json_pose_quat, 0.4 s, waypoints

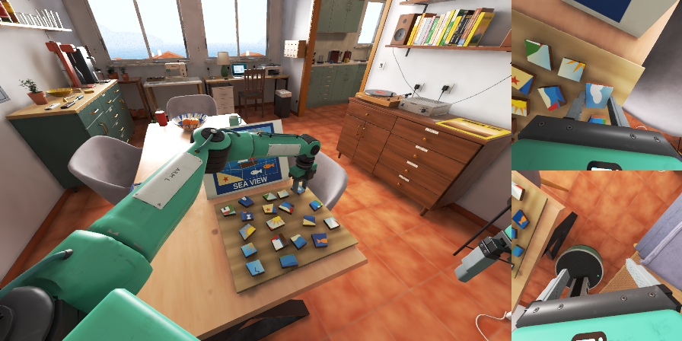R 425 -287 252, 0 0 -100, 0 -100 0, 110. L 763 113 55, -1 0 -100, 84 -54 0, 43. Base. Camera 136 35 581, 74 34 -58, 41 -91 0
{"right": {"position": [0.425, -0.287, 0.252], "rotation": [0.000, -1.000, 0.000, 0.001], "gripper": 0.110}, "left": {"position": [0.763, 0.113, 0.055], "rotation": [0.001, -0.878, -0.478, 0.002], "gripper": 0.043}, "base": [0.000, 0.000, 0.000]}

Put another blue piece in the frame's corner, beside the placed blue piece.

{"right": {"position": [0.424, -0.287, 0.253]}, "left": {"position": [0.653, 0.222, 0.074], "rotation": [0.005, -0.952, -0.306, 0.000], "gripper": 0.030}}
